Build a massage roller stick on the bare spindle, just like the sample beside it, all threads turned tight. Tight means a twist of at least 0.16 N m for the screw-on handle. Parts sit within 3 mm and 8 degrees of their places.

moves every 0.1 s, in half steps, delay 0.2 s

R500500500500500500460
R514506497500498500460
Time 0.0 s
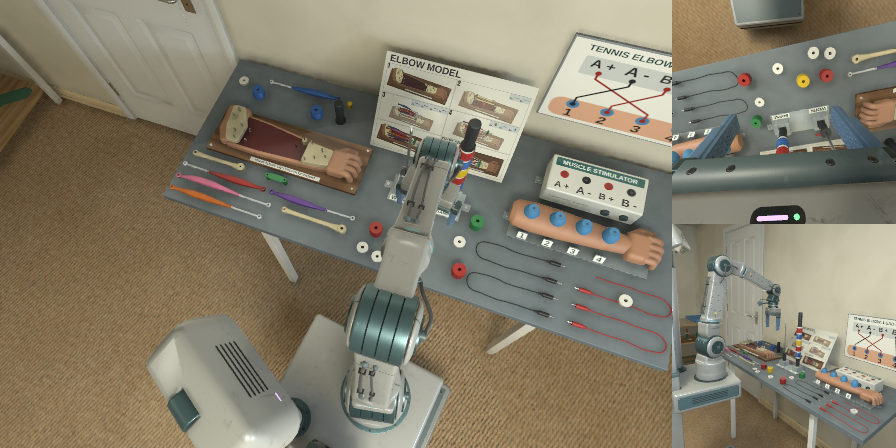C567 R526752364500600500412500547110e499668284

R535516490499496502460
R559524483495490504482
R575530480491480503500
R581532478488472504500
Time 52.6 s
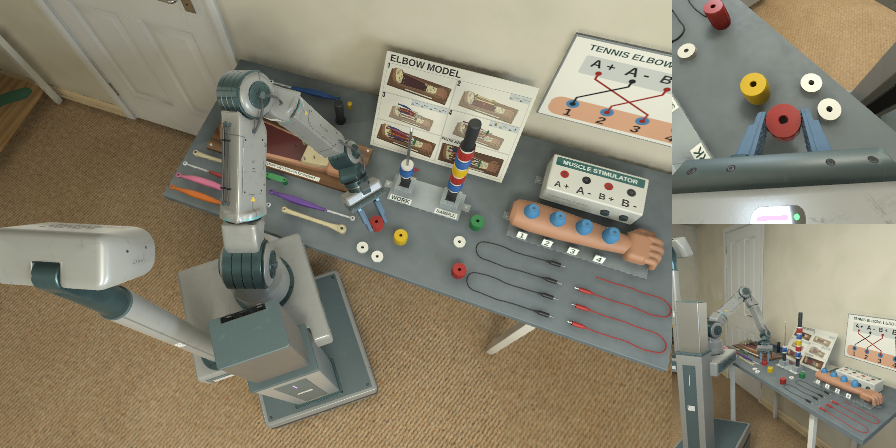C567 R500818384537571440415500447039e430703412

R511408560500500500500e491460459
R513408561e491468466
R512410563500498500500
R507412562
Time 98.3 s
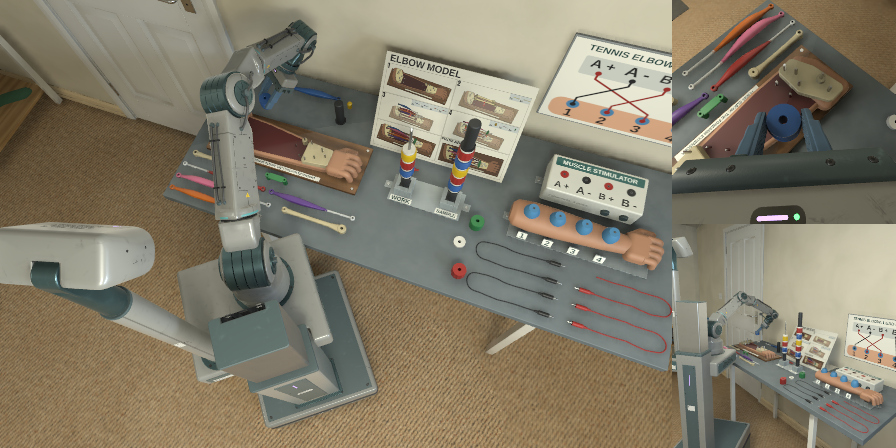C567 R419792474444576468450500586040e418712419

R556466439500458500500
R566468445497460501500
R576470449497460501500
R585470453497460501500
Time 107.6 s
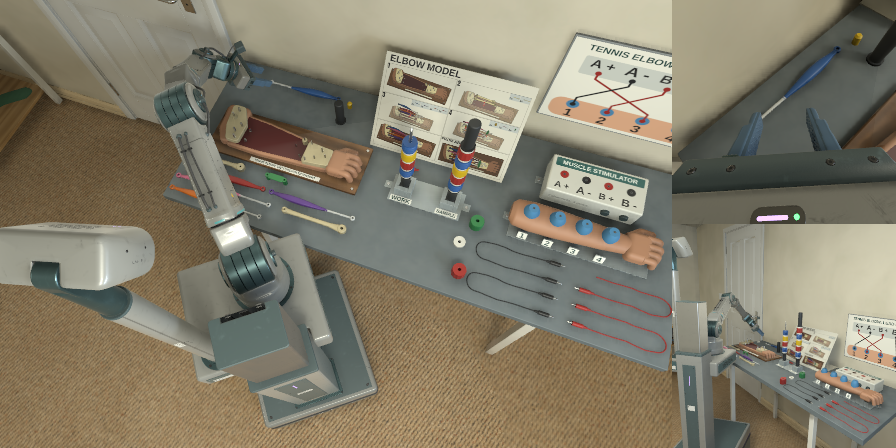C567 R413806511560571537552500415052e390718416

R436528551502480501500
R450524541502486501500
R465518532
R477514521500496500500
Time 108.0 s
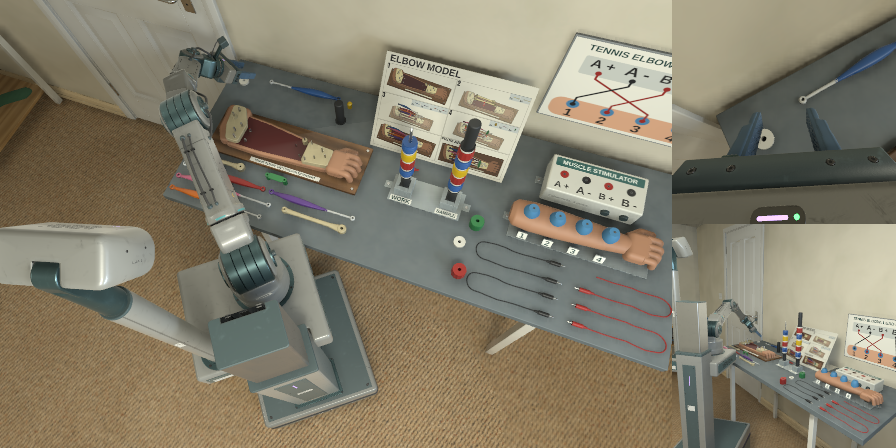C567 R396813524552571547568500426052e387731421

R485510512
hold
hold
hold
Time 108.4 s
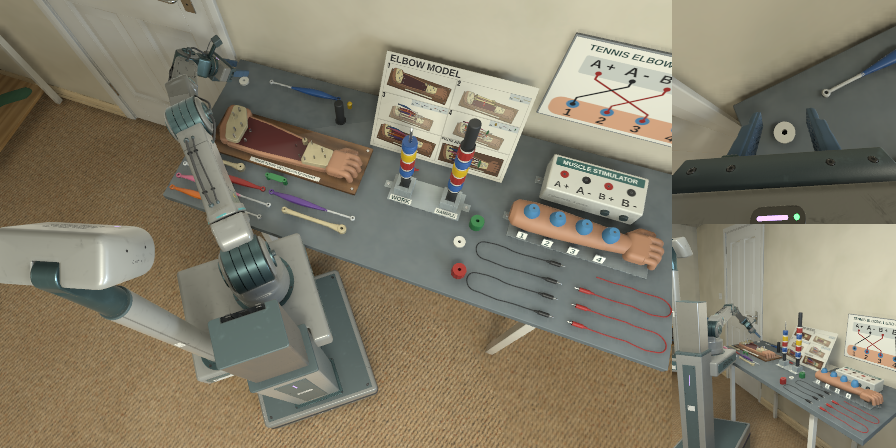C567 R391816529550571549570500429052e387739423

hold
R502516501
R501532503
R499544502
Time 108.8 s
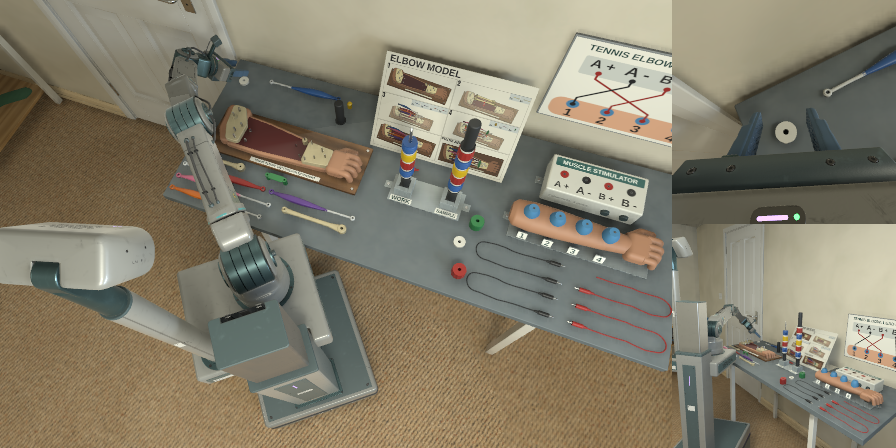C567 R391816529550571550570500429052e387739423

R499544502
R500542500
R500536500
R500524500
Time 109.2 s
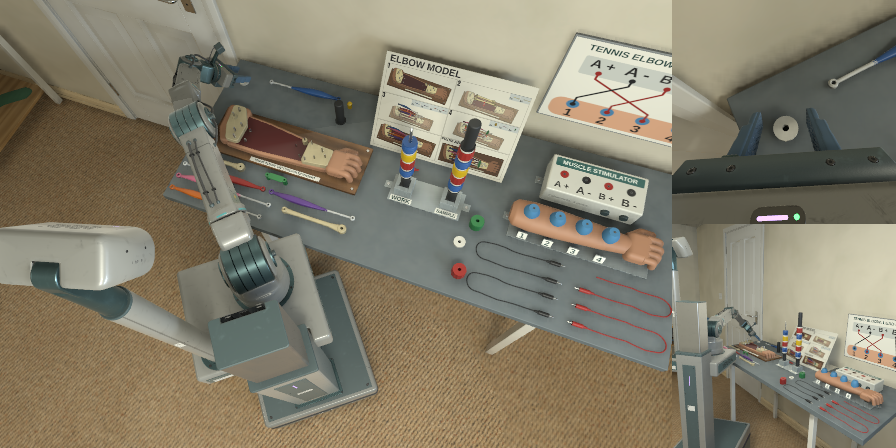C567 R390825529550571549570500429052e386745424

R500514500
hold
hold
hold
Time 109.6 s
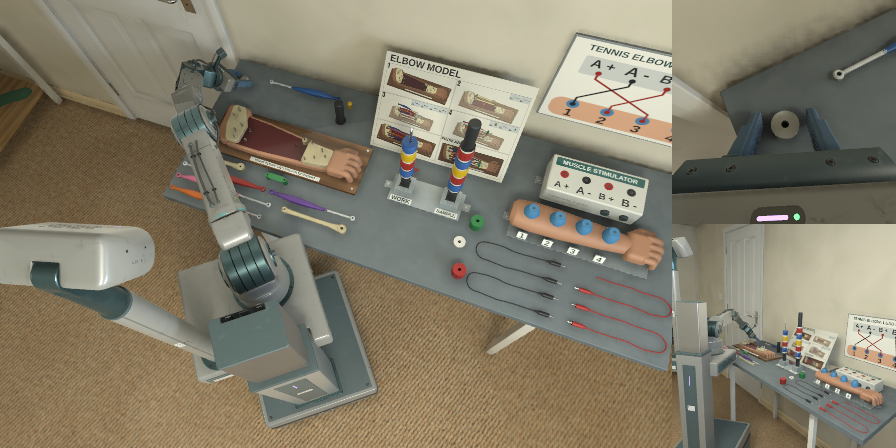C567 R391830529550571549570500429052e386750425

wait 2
R500500500500500500460
R500500500500500500460
R500500500500500500460
R500500500500500500490
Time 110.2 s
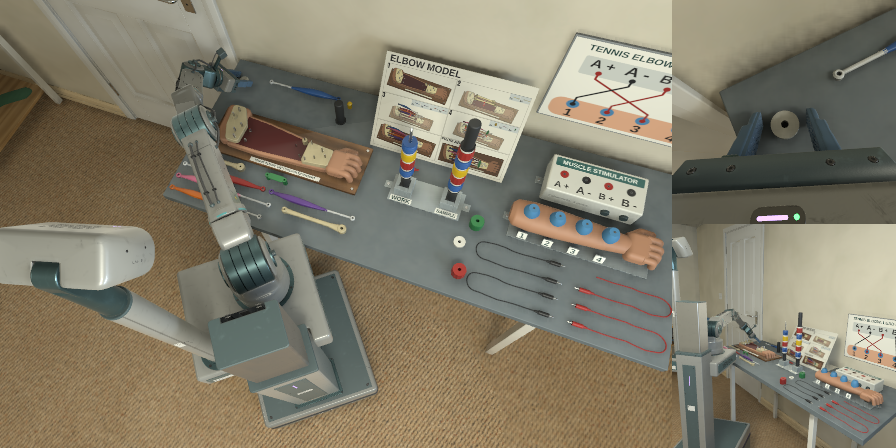C567 R391830529550571550570500429050e386750425

R501496498500500500490
R502490497500500500490
R510476492499504502500
R525462483498510503500
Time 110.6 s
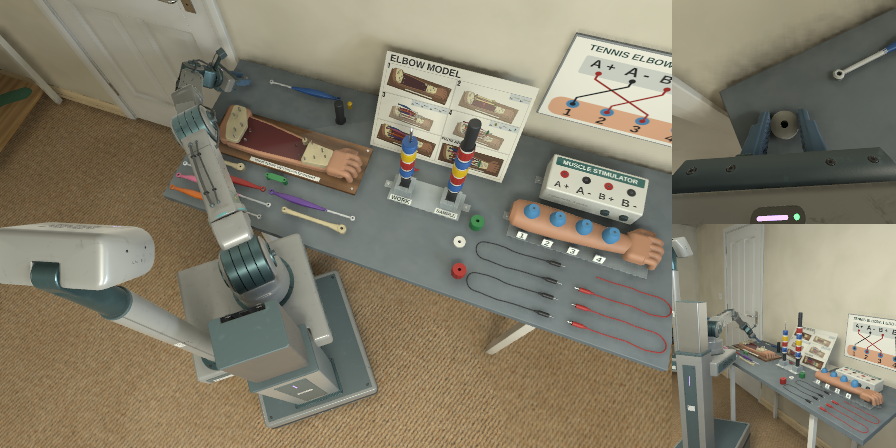C567 R391830529550571549570500429032e386749425

R546448470497518505500
R567442455494526506500
R581440445493530507500
R587444440493532510500
